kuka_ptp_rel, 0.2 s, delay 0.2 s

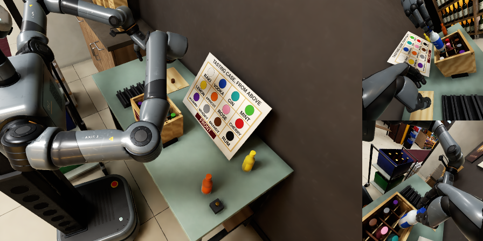R joints 81 38 -55 94 113 -75 -38, 505 85 288, -1 1 -100, -33 94 2, 11, tips 17 33 123, 25 58 124, 6 61 125, -13 42 57. L joints 36 106 -37 123 116 -45 -22, 502 307 221, 0 0 -100, -67 75 0, 34, tips 16 -21 124, 26 -72 124, 6 -72 124, -13 -40 66. Torso joints 653. Base. Camera 347 -656 911, 21 60 -77, 94 -34 -1

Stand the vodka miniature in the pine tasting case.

R: PTP_REL {A1 -0.52, A2 -0.10, A3 -0.30, A4 0.13, A5 -0.44, A6 0.39, A7 -0.20}
R: GRIP(0.0)
L: PTP_REL {A1 0.01, A2 -0.08, A3 0.00, A4 -0.05, A5 -0.06, A6 -0.05, A7 0.03}
L: GRIP(33.6)
